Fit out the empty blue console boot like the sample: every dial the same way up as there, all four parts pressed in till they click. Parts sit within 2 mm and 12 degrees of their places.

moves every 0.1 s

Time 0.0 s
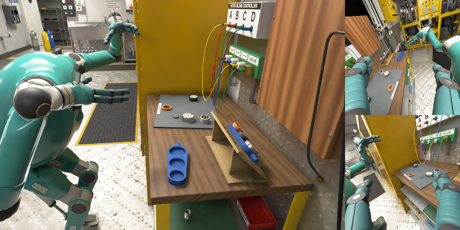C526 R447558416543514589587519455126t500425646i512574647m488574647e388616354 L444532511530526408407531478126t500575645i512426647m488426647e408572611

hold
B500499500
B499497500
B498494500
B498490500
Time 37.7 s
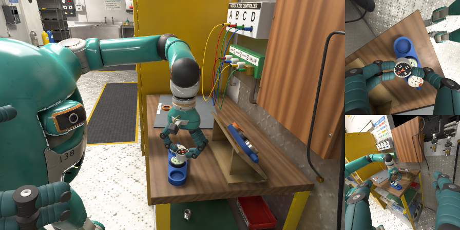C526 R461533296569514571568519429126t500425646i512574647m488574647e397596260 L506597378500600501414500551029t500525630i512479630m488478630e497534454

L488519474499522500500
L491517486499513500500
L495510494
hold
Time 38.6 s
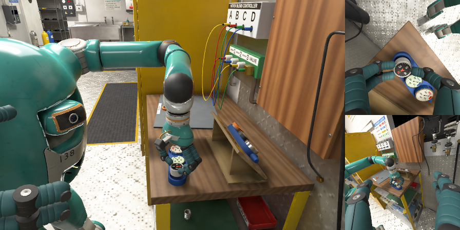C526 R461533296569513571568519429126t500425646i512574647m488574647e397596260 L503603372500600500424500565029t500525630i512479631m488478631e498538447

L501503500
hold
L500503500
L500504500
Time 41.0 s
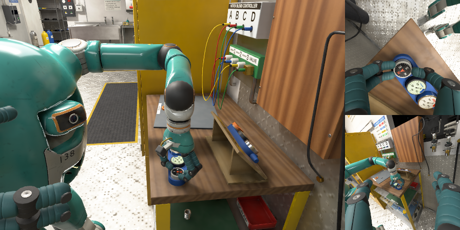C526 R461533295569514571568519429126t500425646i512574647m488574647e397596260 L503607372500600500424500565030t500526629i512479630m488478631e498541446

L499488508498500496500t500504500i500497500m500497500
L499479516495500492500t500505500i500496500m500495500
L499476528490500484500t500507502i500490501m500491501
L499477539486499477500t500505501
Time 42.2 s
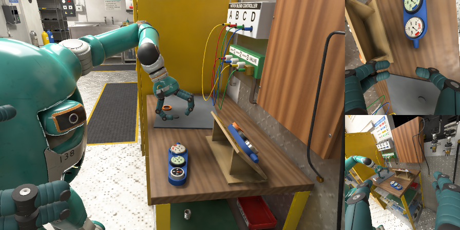C526 R461533296569513571568519429126t500425646i512574647m488574647e397596260 L507588425544589491412545517049t500534630i512468631m488467631e467526503

L499500556496474502500
L498502555496475501500
L496505555497477500500
L494507554498479500500
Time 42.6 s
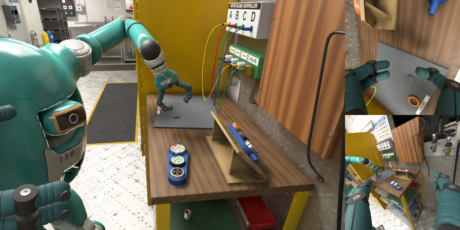C526 R461533296569513571568519429126t500425646i512574647m488574647e397596260 L506588450544590502412544480049t500534630i512468631m488467631e447521514

L491510554499482500500
L488513553501486502500
L486516551501491508500
L484520548500496516500
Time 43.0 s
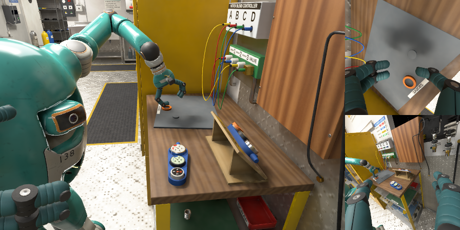C526 R461533296569513571568519429126t500425646i512574647m488574647e397596260 L502594474538592511417539461049t500534630i512468631m488467631e429515517

L484523542496499522500
L485524534491500525500
L489523522491500520500
L493520511494500513500
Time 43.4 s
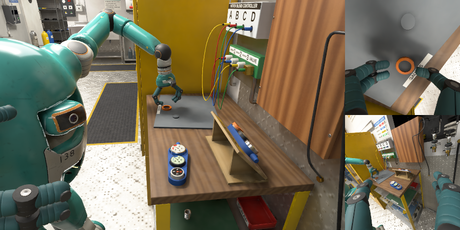C526 R461533296569513571568519429126t500425646i512574647m488574647e397596260 L495604488506600502409507459049t500534630i512468631m488467631e430516517

L496512505497500507500
hold
hold
hold
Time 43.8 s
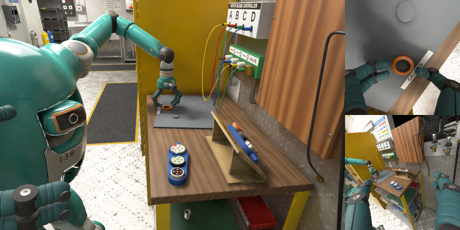C526 R461533296569513571568519429126t500425646i512574647m488574647e397596260 L494607490500600500409500458049t500534630i512468631m488467631e432517517

L500506499
L501510499
L500508499
hold
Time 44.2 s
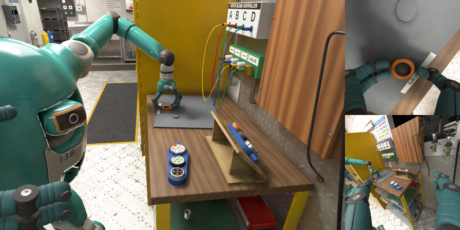C526 R461533296569514571568519429126t500425646i512574647m488574647e397596260 L494610489500600500409500458049t500534630i512468631m488467631e433518517

L500500500
hold
Lt500496499i500504499m500504499
Lt500495499i500505499m500505499
L500499500t500496500
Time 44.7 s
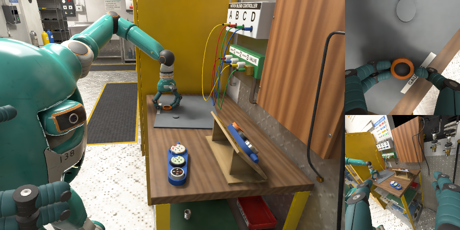C526 R461533296569513571568519429126t500425646i512574647m488574647e397596260 L494610489500600500409500458042t500530629i512471631m488471630e433518517

Lt500494500i500505500m500505500
Li500505500m500505500
Lt500499500i500501500m500502500
Lt500497499i500503499m500502499
Lt500497498
Lt500496499m500503499
L500500500t500496499
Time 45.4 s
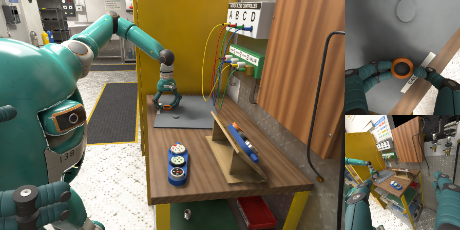C526 R461533296569513571568519429126t500425646i512574647m488574647e397596260 L494610489500600500409500458039t500528630i512473631m488473631e433518517

L500497500
L500492499
L500484495
L501478488
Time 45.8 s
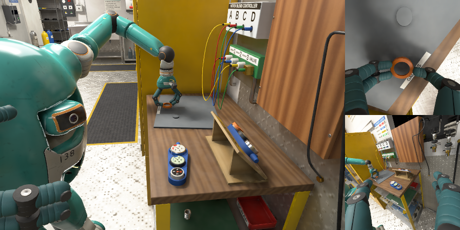C526 R461533296569513571568519429126t500425646i512574647m488574647e397596260 L494605488500600500409500458038t500528630i512473631m488473631e432517517

L502477475500501500500
L503479462500502500500
L504484454500504500500
L505488450500505500500
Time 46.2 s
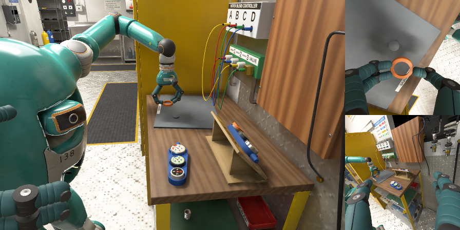C526 R461533296569513571568519429126t500425646i512574647m488574647e397596260 L495596470501600500407501463038t500528630i512473631m488473631e436518516

L505491448500505501500e537510492
L506494448499505501500
L506496448499506500500t500495498i500504498m500504498
L505498449500506500500
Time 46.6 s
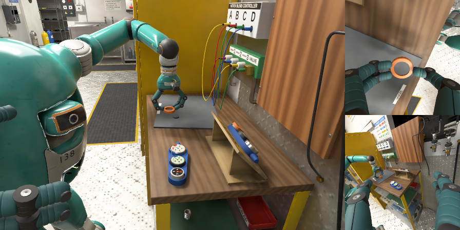C526 R461533296569514571568519429126t500425646i512574647m488574647e397596260 L497594448500600500404500471038t500528630i512473631m488473631e454523511

L506499449500506500500
L506500448499506500500t500494497i500506498m500505498e544509471
L506501448499507500500e542507467
L506502449500507500500t500493497m500506498e540508463
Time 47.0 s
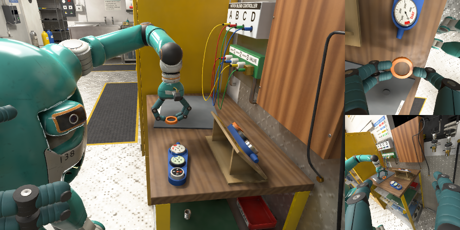C526 R461533296569514571568519429126t500425646i512574647m488574647e397596260 L499594425500600500402500480038t500528630i512473631m488473630e473527498

L506503449500506500500e537508461
L506504449499506500500t500492497i500507498m500507498
L506506448499506500500
L506505449499506499500t500490496i500508497m500508497
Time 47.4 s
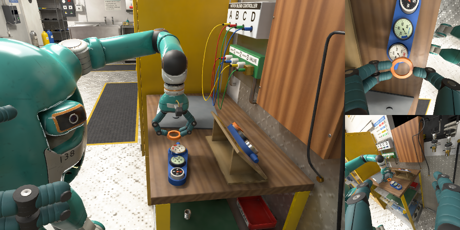C526 R461533296569514571568519429126t500425646i512574647m488574647e397596260 L501596405500600500401500488038t500528630i512473631m488473630e488531478

L505507449500506500500
L505508449500506500500
L504509452499505500500t500489495i500510497m500509497
L504509457499504499500
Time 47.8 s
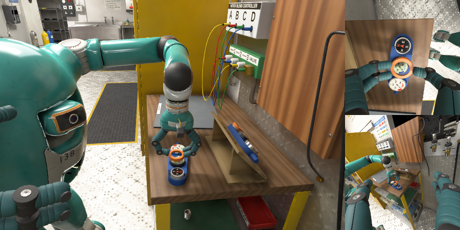C526 R461533296569514571568519429126t500425646i512574647m488574647e397596260 L502600380499600500400499498038t500528630i512473631m488473630e496536457

L503510468t500488494i500510496m500510496
L501509479
L501506490t500487494i500511495m500511496
L501502497e500497497
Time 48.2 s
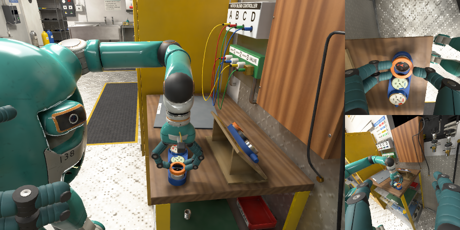C526 R461533296569514571568519429126t500425646i512574647m488574647e397596260 L503603372500600500400500499038t500528630i512473631m488473631e498538447

L500500500t500486494i500512495
Lt500485493m500512495
hold
Lt500484492i500513494m500513495
L500501500
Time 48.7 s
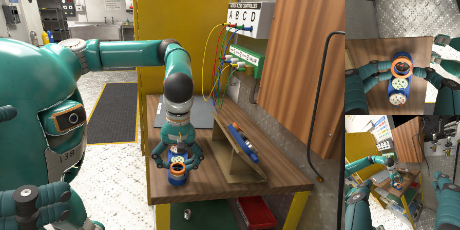C526 R461533296569513571568519429126t500425646i512574647m488574647e397596260 L503603372500600500400500499038t500528630i512473631m488473630e498537447

L500502500
L499503501t500483491i500515493m500514494
hold
L500502500
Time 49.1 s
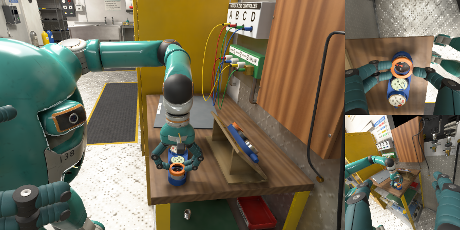C526 R461533296569513571568519429126t500425646i512574647m488574647e397596260 L503604372500600500400500499038t500528630i512473631m488473630e498538447

L500504500t500482491i500516493m500515494
L500505500
L500505500
L500504500
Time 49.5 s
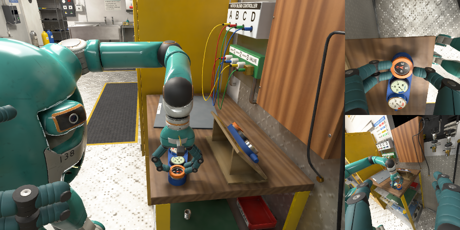C526 R461533296569513571568519429126t500425646i512574647m488574647e397596260 L503606372500600500400500499038t500528630i512473631m488473631e498539447

L500504500
L500504500
L500505500
L500507500
L500508501
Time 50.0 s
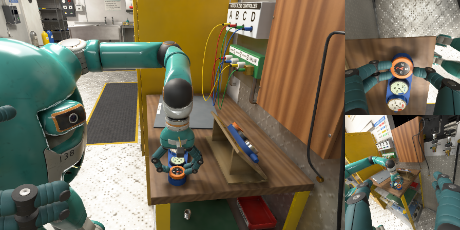C526 R461533296569513571568519429126t500425646i512574647m488574647e397596260 L503606372501600499400501499038t500528629i512473631m488473630e498539447

L500509501t500481491m500516493
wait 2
L500504501501500501500t500490496i500509497m500509497
L500500501t500500501i500501500m500501500
L500499500t500502500i500499500m500499500
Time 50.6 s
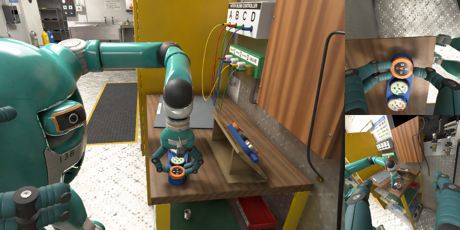C526 R461533295569514571568519429126t500425646i512574647m488574647e397596260 L503606372500600500400500499039t500528629i512473631m488473630e498539447

L500495501t500503500i500497500m500497500
L499484501t500505500i500495500m500495500
L498472501499500498500t500506504i500491507m500491507
L494463504494500492500t500507507
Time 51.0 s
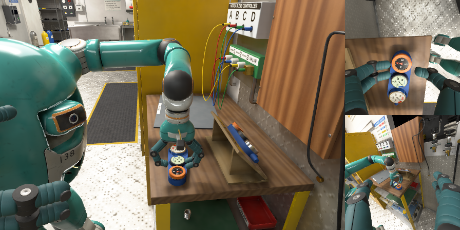C526 R461533296569513571568519429126t500425646i512574647m488574647e397596260 L502601373500600500400500499045t500532629i512469631m488469631e498536448

L489457508489500486500i500494507m500494507
L485457513485500480500t500503504i500498503
L481461514483500477500
L481471513487500482500
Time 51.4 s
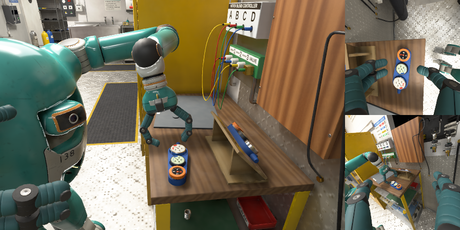C526 R461533296569513571568519429126t500425646i512574647m488574647e397596260 L497581377529593477404528496059t500538637i512462639m488462639e493526464

L484481511493500490500
L491491506497500496500
Lt500501501
hold
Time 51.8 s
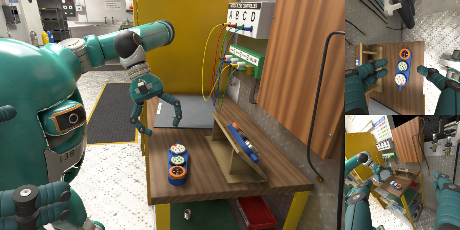C526 R461533296569513571568519429126t500425646i512574647m488574647e397596260 L493576380538588471407537493059t500538637i512462639m488462639e491523469

Lt500501500
hold
hold
hold
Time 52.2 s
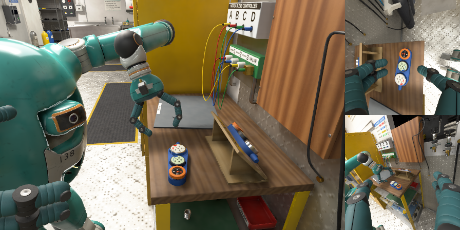C526 R461533296569513571568519429126t500425646i512574647m488574647e397596260 L493576380537588471407537493060t500539637i512462639m488462639e491523469

hold
hold
hold
hold
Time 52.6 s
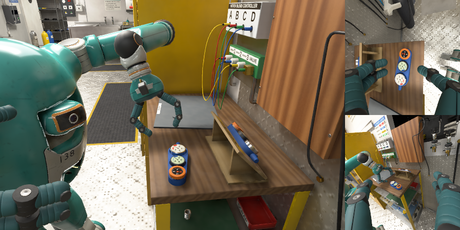C526 R461533296569513571568519429126t500425646i512574647m488574647e397596260 L493576380537588471407537493060t500539637i512462639m488462639e491523469

done
